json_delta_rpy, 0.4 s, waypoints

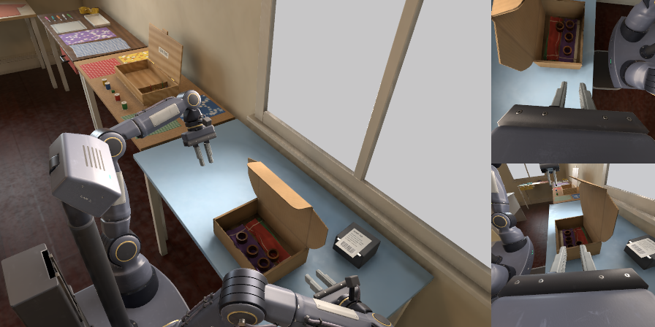R 447 -294 223, 15 93 -33, 99 -16 -1, 26. L 430 256 270, -1 -50 -87, -100 2 0, 24. Base. Camera -51 -619 1070, 47 62 -63, 81 -58 3

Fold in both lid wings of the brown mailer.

{"right": {"position": {"x": 46.5, "y": 26.3, "z": -1.9}, "rotation": {"roll": -20.0, "pitch": 5.6, "yaw": 12.9}}, "left": {"position": {"x": 0.2, "y": 0.1, "z": -0.1}}}
